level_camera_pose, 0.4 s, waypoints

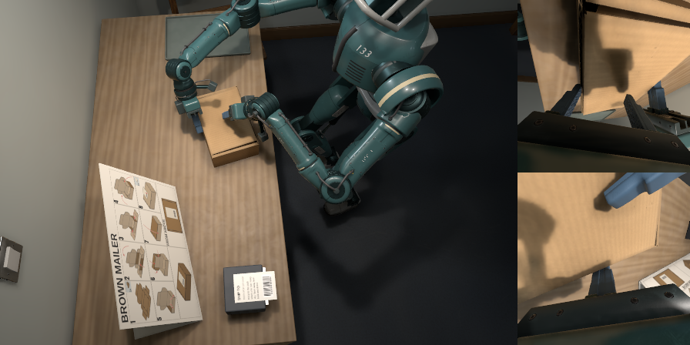R -200 1164 682, 20 86 -47, 33 -51 -79, 0. L -73 1131 716, -42 82 39, -90 -32 -30, 77. Base. Camera 2083, 0 91 41, 100 0 0
R450791421520586453533449421000 L482783429458582539410468470077 B500500500

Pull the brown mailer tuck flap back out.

R451791421521586454533449421002 L482783429457582538411467470075
